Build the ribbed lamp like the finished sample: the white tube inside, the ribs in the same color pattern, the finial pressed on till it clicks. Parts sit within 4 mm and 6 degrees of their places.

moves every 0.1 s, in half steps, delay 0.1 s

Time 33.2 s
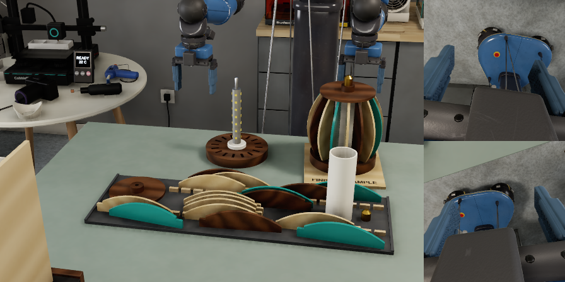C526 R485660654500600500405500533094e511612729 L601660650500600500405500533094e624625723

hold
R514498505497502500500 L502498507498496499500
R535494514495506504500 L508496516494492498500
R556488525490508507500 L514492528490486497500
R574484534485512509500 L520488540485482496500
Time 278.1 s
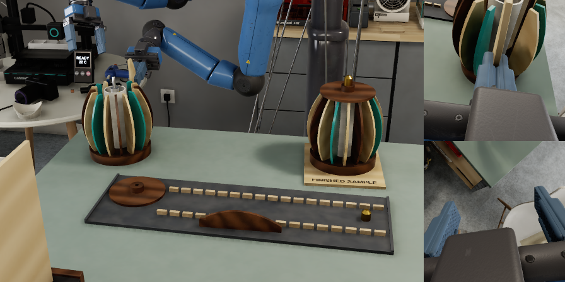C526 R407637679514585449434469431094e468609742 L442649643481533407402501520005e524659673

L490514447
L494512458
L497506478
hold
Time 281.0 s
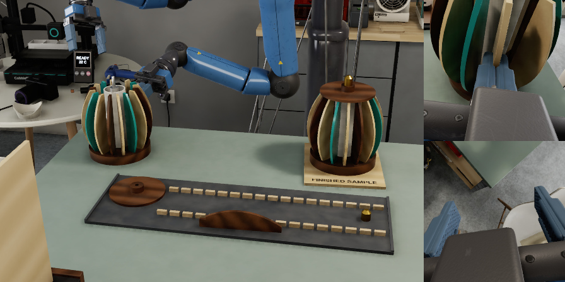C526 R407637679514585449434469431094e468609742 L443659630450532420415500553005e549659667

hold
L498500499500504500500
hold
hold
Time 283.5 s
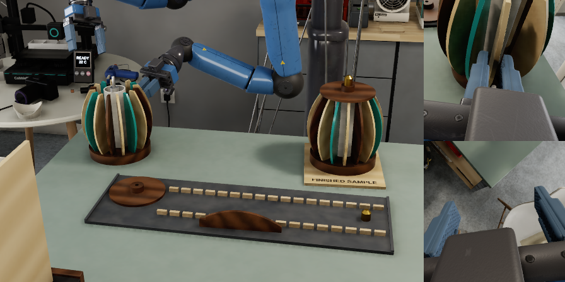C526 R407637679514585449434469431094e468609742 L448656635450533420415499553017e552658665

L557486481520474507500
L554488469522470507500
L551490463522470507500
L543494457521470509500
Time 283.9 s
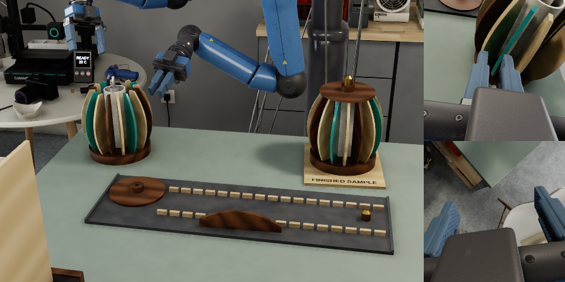C526 R407637679514585449434469431094e468609742 L460652633463543418407488536017e554658664

L537496452521470509500
L529498446522472507500
L522500441521472509500
L522502436521472509500
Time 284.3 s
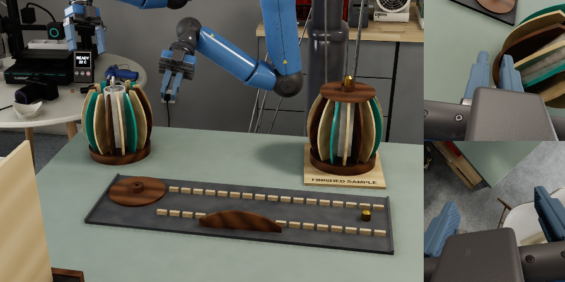C526 R407637679514585449434469431094e468609742 L468652622478555420403478512017e551659669

L521504433523472510500
L522508429521472511500
L524512423521472511500
L526516419521472511500
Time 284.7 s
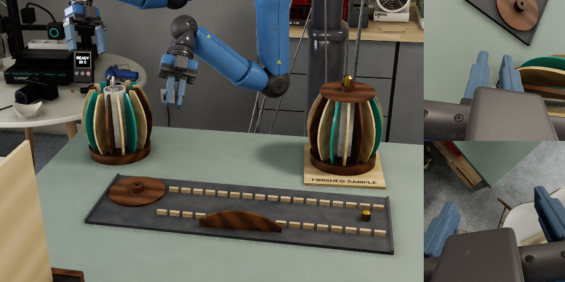C526 R407637679514585449434469431094e468609742 L473653607490567427405471487017e541660671

L528516418521474511500
L532516416521474511500
L533518414521474511500
L531518413520474513500
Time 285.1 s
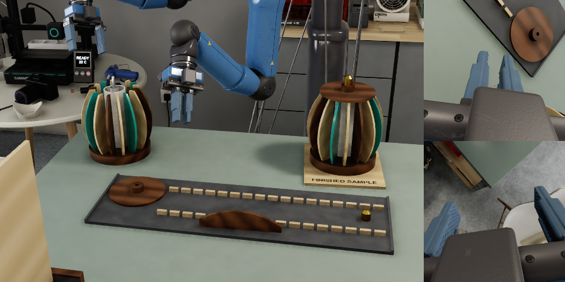C526 R407637679514585449434469431094e468609742 L479657589497578438413467462017e531660665

L534518413522474514500
L534518413522474514500
L536518414523474513500
L536516414523474513500
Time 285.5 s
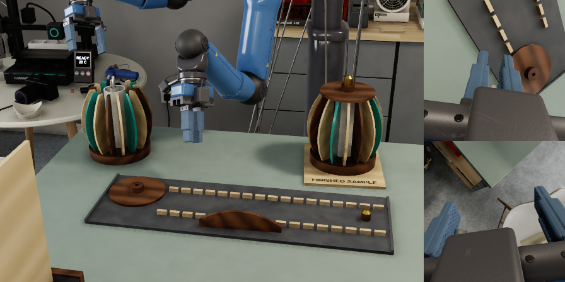C526 R407637679514585449434469431094e468609742 L487661569499588452427467441017e523657651

L536516414522474514500
L537514415520476513500
L538512418520476513500
L537510422523474513500
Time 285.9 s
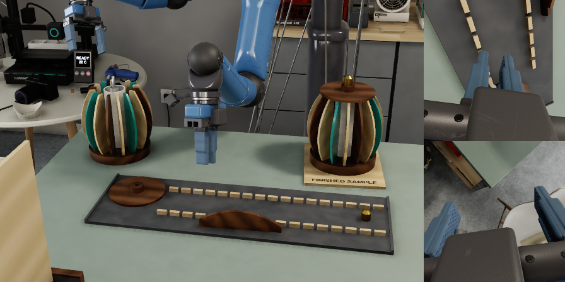C526 R407637679514585449434469431094e468609742 L495665550498595468443472422017e521651632

L537508425523474513500
L536506427523476513500
L535506431522476514500
L534504436522476514500
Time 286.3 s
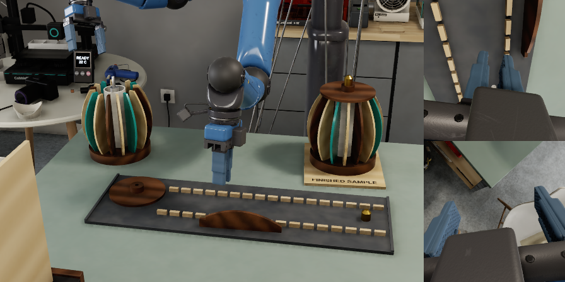C526 R407637679514585449434469431094e468609742 L503667533493599485462483409017e523640614

L533502440521478511500
L528504451518480509500
L520508465514484508500
L511514483508492506500
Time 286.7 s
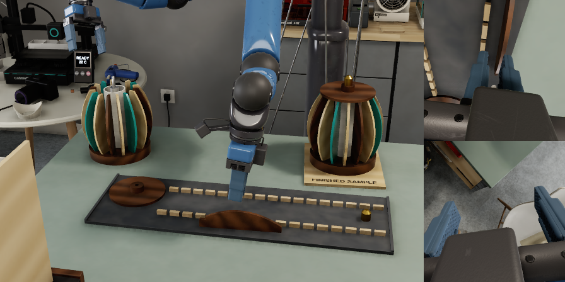C526 R407637679514585449434469431094e468609742 L510668520485599500480497402017e528626598

L505520494
L501516498500498500500
hold
hold
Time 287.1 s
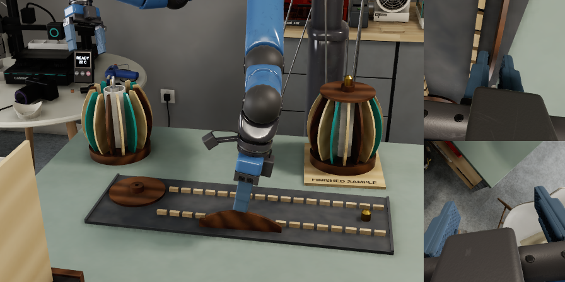C526 R407637679514585449434469431094e468609742 L512672517483598503484500401017e529621595

hold
hold
L497518500
L497536500500502500500
L500540500
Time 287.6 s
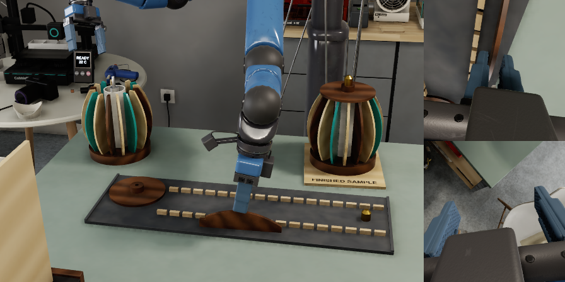C526 R407637679514585449434469431094e468609742 L512673517483598503484500401017e529622595

L500532500
L500518500
hold
hold
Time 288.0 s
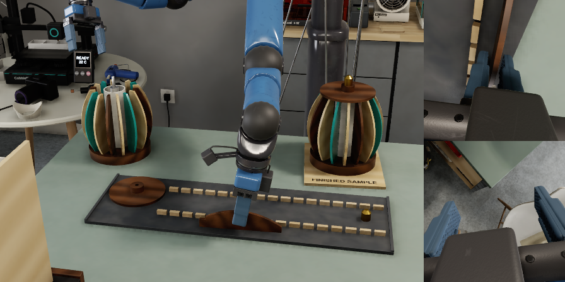C526 R407637679514585449434469431094e468609742 L511680517483598503483500401017e529622595

L500498500500500500483
hold
hold
hold
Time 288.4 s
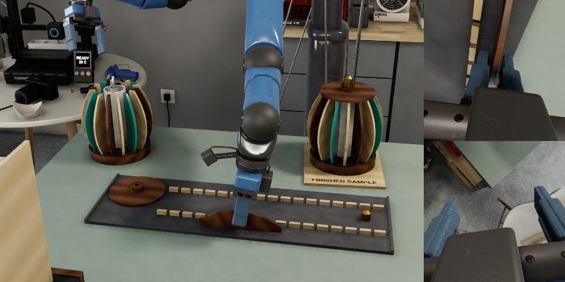C526 R407637679514585449434469431094e468609742 L511680517483598503483500401017e529622595

hold
hold
hold
hold
L502476501
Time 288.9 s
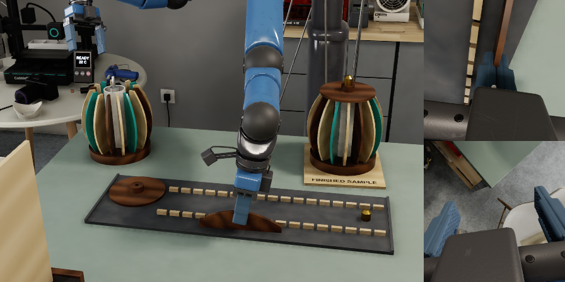C526 R407637679514585449434469431094e468609742 L511680517483598503483500401005e529622595

L500454503498500499500
L492456517492506494500
L485468536487512490500
L477478553481516488500
